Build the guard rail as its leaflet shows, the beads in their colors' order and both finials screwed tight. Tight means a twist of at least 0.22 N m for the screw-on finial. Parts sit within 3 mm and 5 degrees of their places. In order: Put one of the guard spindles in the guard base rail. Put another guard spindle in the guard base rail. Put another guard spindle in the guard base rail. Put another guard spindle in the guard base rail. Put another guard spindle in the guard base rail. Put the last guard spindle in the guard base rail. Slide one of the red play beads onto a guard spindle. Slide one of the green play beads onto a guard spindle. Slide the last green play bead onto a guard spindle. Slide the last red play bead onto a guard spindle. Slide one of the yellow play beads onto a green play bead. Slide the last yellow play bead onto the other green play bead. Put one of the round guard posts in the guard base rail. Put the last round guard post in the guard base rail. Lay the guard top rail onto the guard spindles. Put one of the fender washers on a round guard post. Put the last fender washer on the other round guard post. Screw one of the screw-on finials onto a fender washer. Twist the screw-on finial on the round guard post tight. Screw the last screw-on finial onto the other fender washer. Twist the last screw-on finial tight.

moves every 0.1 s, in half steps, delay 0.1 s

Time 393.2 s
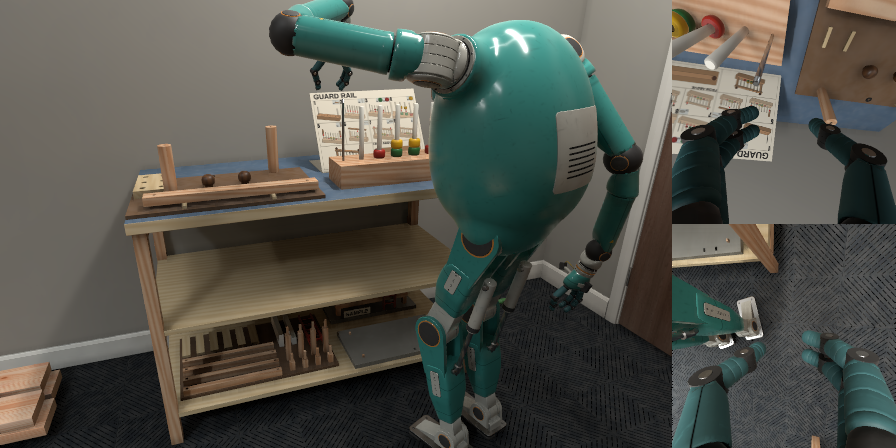C522 R683708578471595515590521539039t500471645i512528647m488528647e696579559 L484531624485591539408502460055t500537646i512465647m488465647e474498531

L372494533498492501500
L375502536496492501500
L379512542496492501500
L388530548496488499500
L404550554494488500500
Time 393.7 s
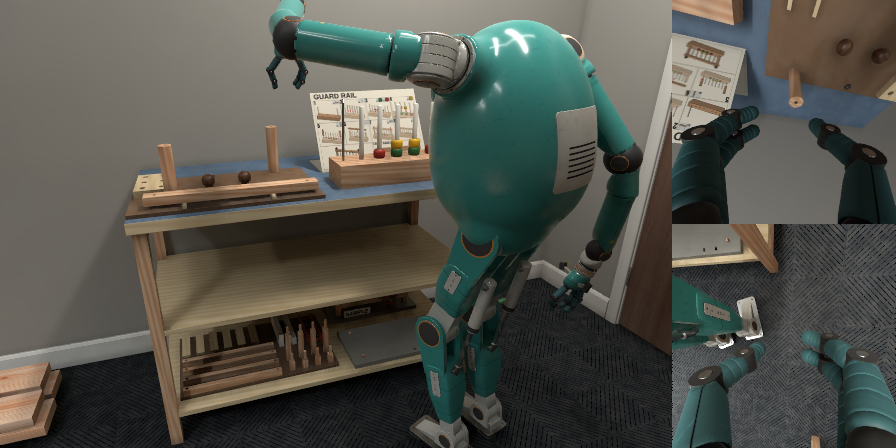C522 R683708578471595515590521539039t500471645i512528647m488528647e696579559 L451535634483593534412502452055t500537646i512465647m488465647e476500542

L437576560496490501500e527524580
L466594560496490501500e527532574
L484594550496492501500e526538561
L492586539498494501500e525540549
L496554524501496502500
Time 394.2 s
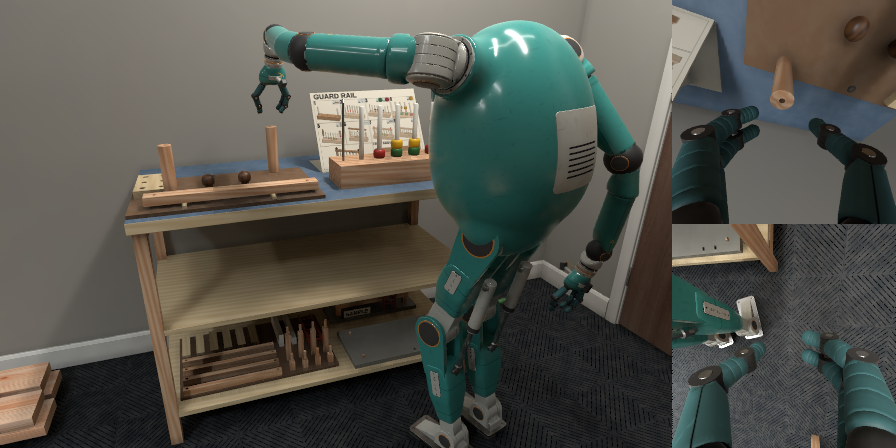C522 R683708578471595515590521539039t500471645i512528647m488528647e696579559 L443555646482594529415500447055t500537646i512465647m488465647e483509561

L500536508
L502518499
L502506499
L501502502
L501502502
